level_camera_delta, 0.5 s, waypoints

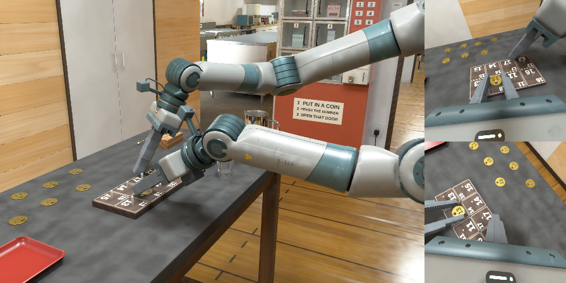R -179 384 916, -43 89 -16, -34 0 94, 0. L -148 379 811, -67 59 45, 56 0 83, 34. Camera 415, 0 32 95, 100 -1 0

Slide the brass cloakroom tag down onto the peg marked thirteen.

R501505500500500499501 L498472499500500501488
